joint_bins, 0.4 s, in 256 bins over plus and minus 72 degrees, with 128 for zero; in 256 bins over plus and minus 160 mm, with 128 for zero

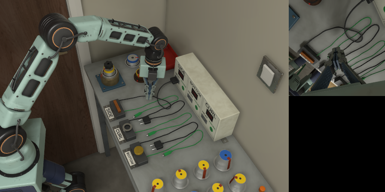R joints -38 41 -18 80 12 66 116, 523 241 82, -9 -5 -99, 99 -14 -8, 0. Torso joints 330. Camera 386 -609 1083, 9 64 -76, 99 -14 0

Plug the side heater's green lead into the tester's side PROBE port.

127 129 126 126 129 131 134 39 128
